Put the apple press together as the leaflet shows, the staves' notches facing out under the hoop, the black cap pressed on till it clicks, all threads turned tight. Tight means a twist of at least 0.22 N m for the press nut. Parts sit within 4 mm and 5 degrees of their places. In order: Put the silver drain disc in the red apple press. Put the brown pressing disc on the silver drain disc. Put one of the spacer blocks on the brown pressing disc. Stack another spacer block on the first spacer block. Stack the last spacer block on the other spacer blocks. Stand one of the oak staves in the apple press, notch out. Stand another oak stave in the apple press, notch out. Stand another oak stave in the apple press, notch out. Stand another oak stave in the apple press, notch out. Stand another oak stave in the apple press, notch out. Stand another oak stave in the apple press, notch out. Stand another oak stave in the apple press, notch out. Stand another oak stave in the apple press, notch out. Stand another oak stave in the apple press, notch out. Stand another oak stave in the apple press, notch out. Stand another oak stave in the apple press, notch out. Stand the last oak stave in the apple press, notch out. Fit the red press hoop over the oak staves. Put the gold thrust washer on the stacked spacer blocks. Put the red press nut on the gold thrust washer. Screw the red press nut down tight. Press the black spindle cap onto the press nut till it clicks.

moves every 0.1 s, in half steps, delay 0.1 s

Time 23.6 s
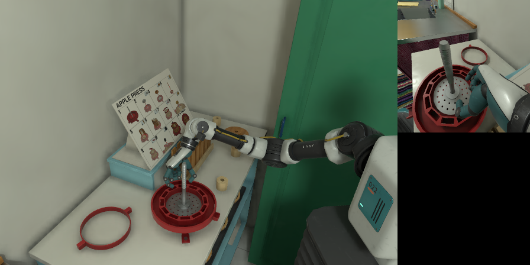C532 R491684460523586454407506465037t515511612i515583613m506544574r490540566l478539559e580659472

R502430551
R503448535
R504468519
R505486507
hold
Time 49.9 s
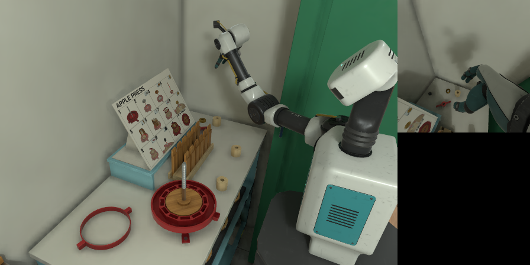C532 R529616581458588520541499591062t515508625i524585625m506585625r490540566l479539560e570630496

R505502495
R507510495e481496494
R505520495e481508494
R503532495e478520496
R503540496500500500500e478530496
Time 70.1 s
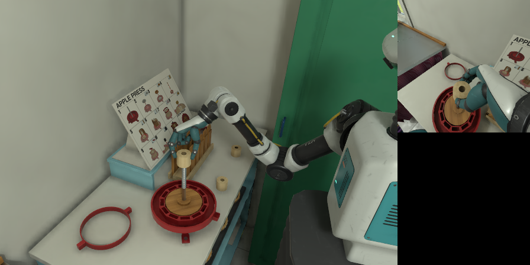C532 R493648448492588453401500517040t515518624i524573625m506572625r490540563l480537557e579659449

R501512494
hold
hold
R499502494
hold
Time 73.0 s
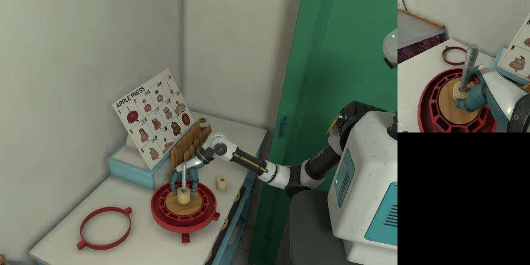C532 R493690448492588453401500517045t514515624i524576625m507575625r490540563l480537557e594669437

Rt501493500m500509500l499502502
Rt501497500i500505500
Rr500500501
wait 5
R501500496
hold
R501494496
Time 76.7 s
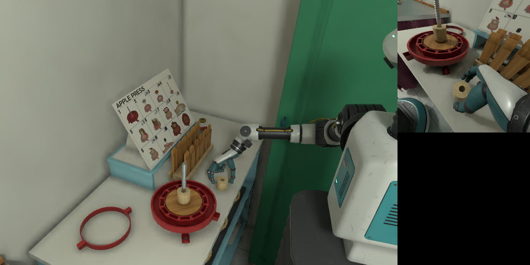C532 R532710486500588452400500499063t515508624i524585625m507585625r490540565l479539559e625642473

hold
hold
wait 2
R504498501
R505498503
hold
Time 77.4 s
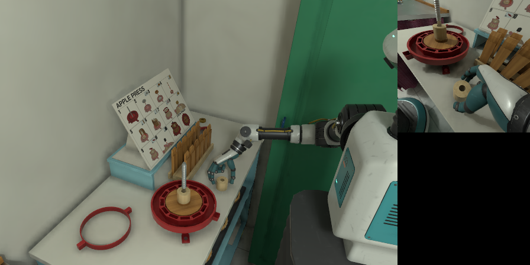C532 R533710486500588453400500499063t515508624i524585625m507585625r490540565l479539559e625642473

hold
R503498496
hold
Rt500505500i500495500m500495500
R501500494
R502500492502502498500t500505500i500495500m500495500
Rt500504500i500495500m500495500
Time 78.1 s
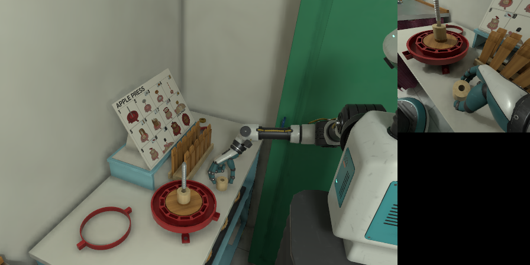C532 R532710486500588453400500499054t515512624i524581625m507581625r490540565l479539559e625642473

Rt500504500i500495500m500495500
Rt500504500i500495500m500495500
Rt500504500i500495500m500495500
Rt500504500i500495500m500495500
Rt499500500i500494500m500495500
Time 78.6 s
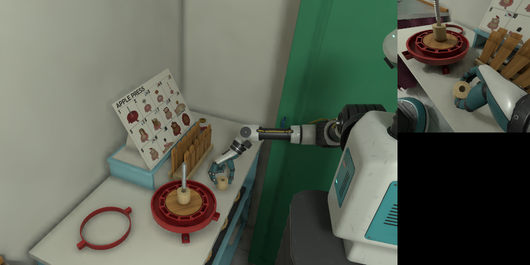C532 R532710486500588453400500500042t515517625i524574626m506574625r490540565l479539559e626642473

Rt500504499i499498499m500499499
Rt501512498i499496499m500497499r500501498l500501498
Rt502520497i499494499m500495498r500500497l501500497
Ri499492499m499493498l501500497
Ri499490498m499491498r500500497l502498499
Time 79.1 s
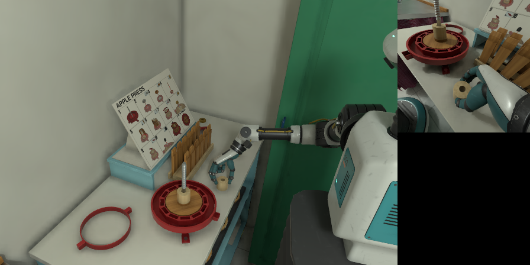C532 R532710486500588453400500500040t516519624i524574626m506573625r491540563l479539557e626642473

Rt501516497
hold
Rt501517496l501499501
Rl501499501
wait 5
R503476496
R499452494
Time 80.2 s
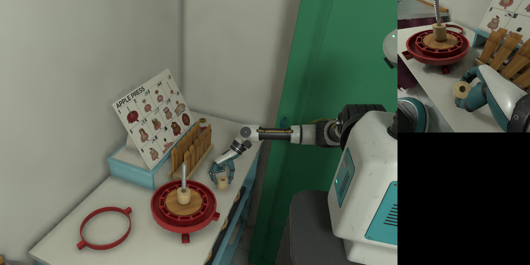C532 R532710486500588453400500500039t515519624i524573625m506573625r491540561l481536557e626642473

R489430486
R474418475502502500500
R457406461500504500500
R444396452500506500500
R438390445
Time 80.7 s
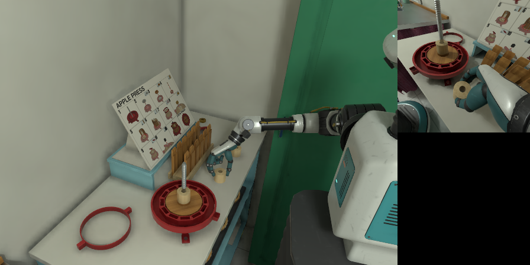C532 R527694481500588453400500501039t515518624i524573625m506572625r491540561l481536557e627632479

R438390445500506500500
R438388443500506500500
R442388444500506500500
R445388440500508500500
R447390439500508500500
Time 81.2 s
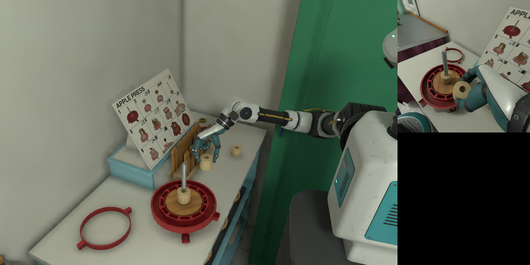C532 R510663467497589454400500506039t515519624i524573625m506572625r491540561l481536557e613640476

R446396434500510500500
R442410431500510498500
R444444432500510498500
R449480437500508498500
R468510455
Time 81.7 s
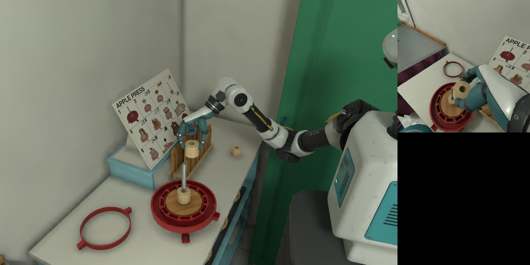C532 R498642454493589454401500515039t515519624i524573625m506572625r491540561l481536557e586652462

R486522477502502500500
R500520492
hold
hold
hold
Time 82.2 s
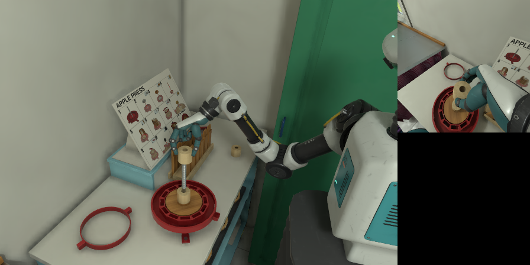C532 R494645449492589454402500517039t515519624i524573625m506572625r491540561l481536557e579657451

hold
hold
hold
R500502492
R498502491
hold
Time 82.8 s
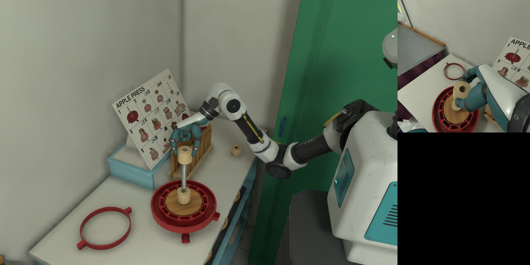C532 R493645448492589455402500517039t515519624i524573625m506572625r491540561l481536557e578658450

hold
hold
R500502492
R500504492
R498508491502500498500
R498508491504500499500
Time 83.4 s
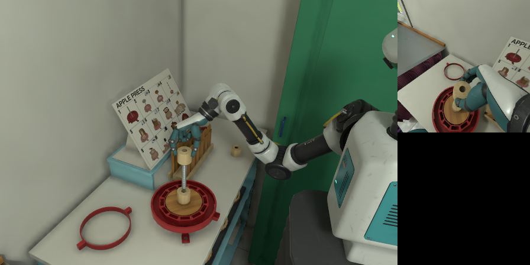C532 R493645448492589455402500517039t515519624i524573625m506572625r491540561l481536557e578658449

R498510491504500501500
R498510491
R499512494502500500500
R499512494
R501512494
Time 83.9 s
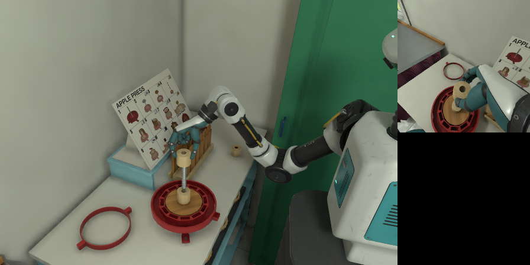C532 R493648448492590457402500518039t515519624i524573625m506572625r491540561l481536557e578659446

R499512494
R499510494
R499506494
hold
hold
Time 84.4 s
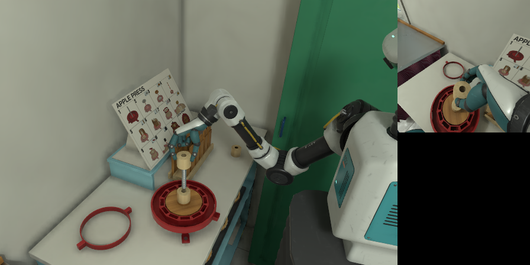C532 R493650448492590457402500518039t515518624i524573625m506572625r491540561l481536557e579660446

R499520494
R501542494
R501566494
R501576494
R499584494
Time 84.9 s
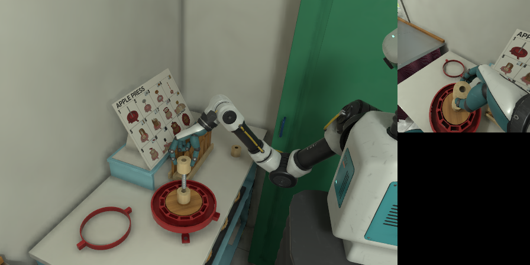C532 R493659448492590457402500518039t515518624i524573625m506572625r491540561l481536557e584664443

R501582494
R501572494
R501558494
R499540494
R501528494
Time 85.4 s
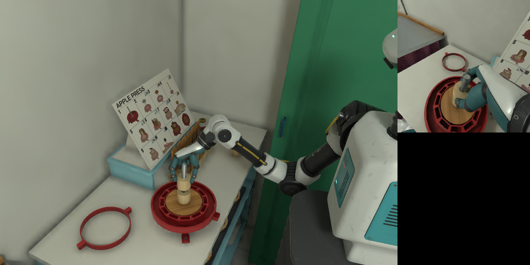C532 R493676448492590456402500518039t515518624i524573625m506572625r491540561l481536557e590668438

R501518494
R501516494
hold
hold
hold
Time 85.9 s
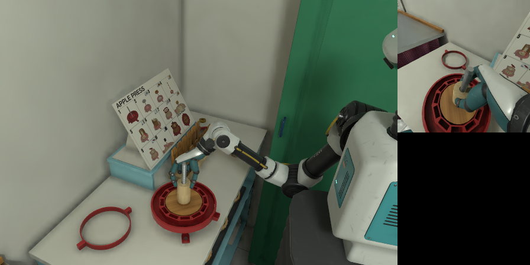C532 R493680448492590457402500518040t515518624i524573625m506572625r491540561l480536557e591668437

Rt501509499i500495499m500496499l500499500
Rt500499500i500499500m500499500l500500501
Rt500498500i500502500m500502500l500501500
Rt500496500i500505500m500504500l500501500
Rt500491500i500512500m500513500r500500501l500501500
Rt500490500i500511500r500500502l500501501
Rt500495500i500507500r500500503
Rl500501501
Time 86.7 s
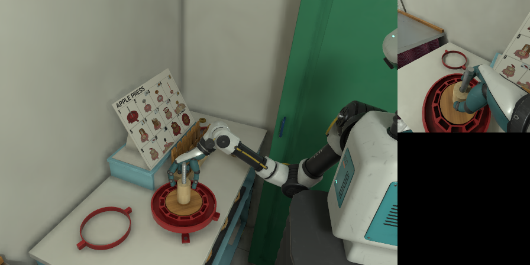C532 R493679448492590457402500518063t515507624i524585625m506585625r491540563l479537558e591668437

Rr499500502
Rr499500502
Rm501500500l500501501
hold
Rr500500501
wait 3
R500490498
R502468502
R508452520500502500500
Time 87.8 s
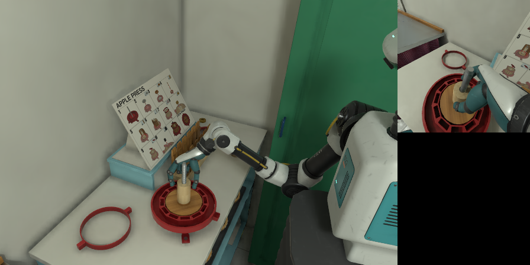C532 R493678448492590457402500518062t515508624i524585625m507586625r490540566l479539559e590668439

R517450546500508500500
R536472574500524500500
R557506591500548500500
R574532598500566500500
R579540595500572500500
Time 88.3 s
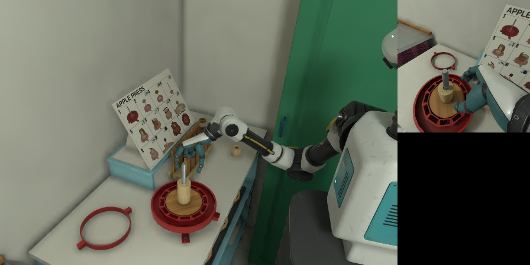C532 R499671462485590459406500534062t515508624i524585625m507586625r490540566l479539559e602661454

R579542595500572500500
R577542595500572500500
R577542597500570500500
R577542597502570500500
R578540599502568500500
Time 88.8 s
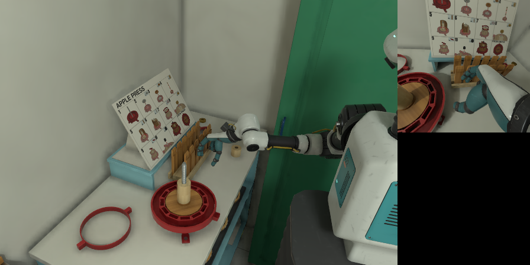C532 R517681488463589474443500582062t515508624i524585625m507586625r490540566l479539559e630647467

R579540597500566500500
R579536597500564500500
R581536598500562500500
R580534599502560500500
R582536600502558500500
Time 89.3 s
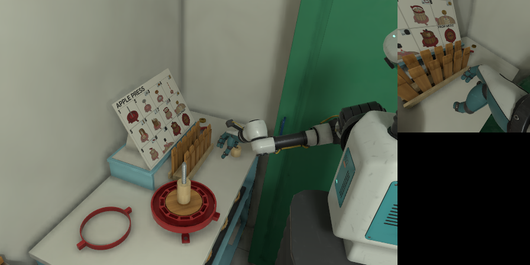C532 R536691517455589500500500600062t515508624i524585625m507586625r490540566l479539559e638635473

R579534595502554502500
R574532588502546502500
R561528571502534500500
R545520550500524500500
R529510526500514500500
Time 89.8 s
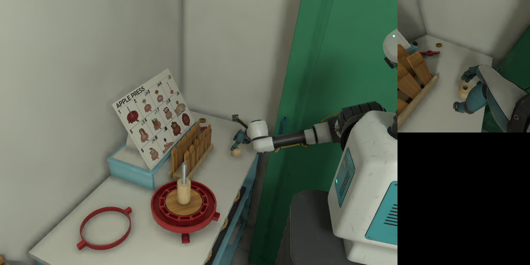C532 R552700540457589517537500593062t515508624i524585625m507586625r490540566l479539559e636637473

R516502509
hold
hold
hold
hold
R505516497502502500500
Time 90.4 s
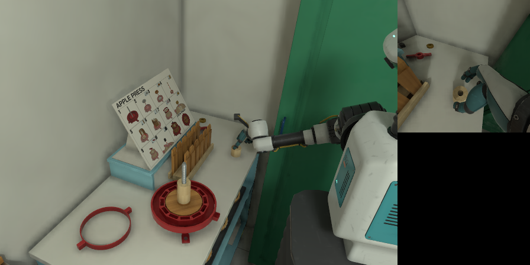C532 R555701543458589519541500591062t515508624i524585625m507586625r490540566l479539559e636637473

R505536497
R505548495
R503540496
R503524496
hold
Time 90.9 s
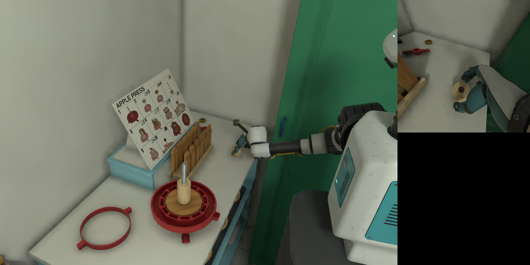C532 R555710543458588520542500591062t515508624i524585625m507586625r490540566l479539559e632647466

hold
hold
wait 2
R506496499
R506494499
R506496499
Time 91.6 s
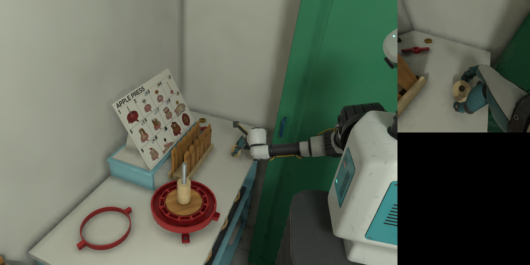C532 R555710544458588520542500591062t515508624i524585625m507586625r490540566l479539559e633647466

hold
hold
Rt500502500i500499500m500499500
R503500495t500505500i500495500m500495500
R502500492500500502500t500505500
Rt500505500i500495500m500495500
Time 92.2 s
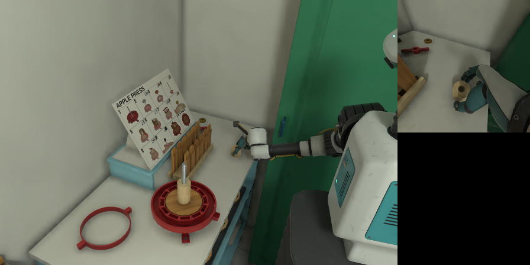C532 R555710544457588520542500591055t515512624i524581625m507582625r490540566l479539559e633647466

Rt500504500i500495500m500495500
R505498497t500504500i500495500m500495500
Rt500504500i500495500m500495500
Rt500504500i500495500m500495500
R503498496t500504500i500495500m500495500
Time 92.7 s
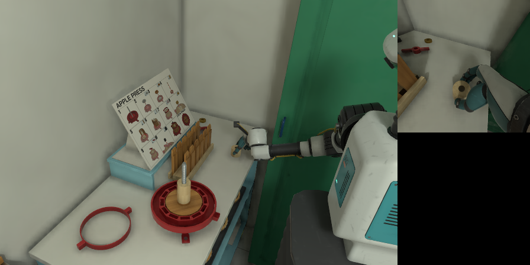C532 R555710543457588519542500591044t515517624i524575625m507575625r490540566l479539559e633647466

Rt500499500i499500500m500495500
Rt500503500i499498500m500499500
Rt500510499i499495499m499497499r500500498l500501499
Rt501518497i500492499m499494498r500500497l500500497
Rt501519496i500491498m500492497l501500497
Rt501519496i499490498m500491497r500500497l501501497
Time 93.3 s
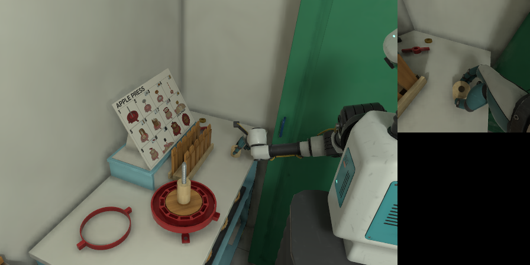C532 R555710543457588519542500591040t515518624i524574626m506573626r490540564l479539558e633647466

Rl502498499
Ri499490498
Rl501498500
Rl501499501
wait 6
R503476496
R502454492
